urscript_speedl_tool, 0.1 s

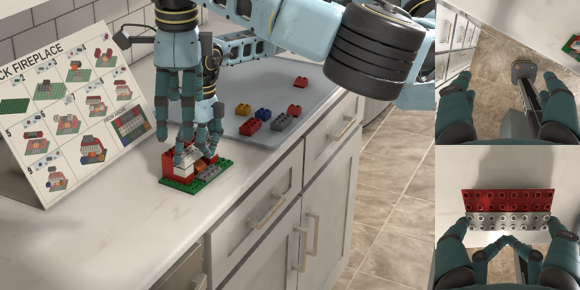R -43 744 1330, -1 100 1, 55 0 84, 112, tips 19 -68 130, 19 70 129, -19 5 130, -19 -5 130. L -60 452 923, 0 100 0, 8 0 100, 112, tips 19 66 131, 19 -66 131, -19 -66 131, -19 66 131. Base. Camera 1726, -1 48 88, 100 1 0

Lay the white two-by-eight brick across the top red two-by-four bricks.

speedl(in_tool([-0.007, -0.006, 0.066, 0.00, 0.00, 0.00]), a=5) # right
rq_move(10) # right
set_thumb([0.000, 0.000, 0.000]) # right
set_index([0.000, 0.000, 0.000]) # right
set_middle([0.000, 0.000, 0.000]) # right
set_ring([0.000, 0.000, 0.000]) # right
speedl(in_tool([0.000, 0.000, 0.000, 0.00, 0.00, 0.00]), a=5) # left
rq_move(0) # left
set_thumb([0.000, 0.000, 0.000]) # left
set_index([0.000, 0.000, 0.000]) # left
set_middle([0.000, 0.000, 0.000]) # left
set_ring([0.000, 0.000, 0.000]) # left
set_base([0.000, 0.000, 0.00])
